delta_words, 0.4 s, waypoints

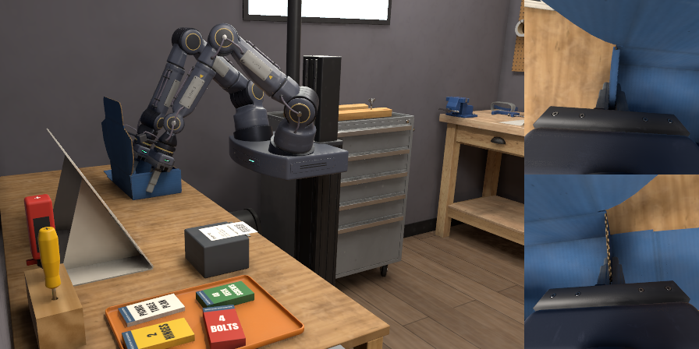R -485 475 1720, -40 89 -22, -49 0 87, 2. L -362 459 1511, -36 91 -22, -51 1 86, 8. Base. Camera 494, 0 26 96, 100 -1 0

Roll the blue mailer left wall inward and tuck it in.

R right 1 down 10 away 1 tipaway 0 close 2 L left 1 down 13 away 2 tipaway 0 close 1 B500500500
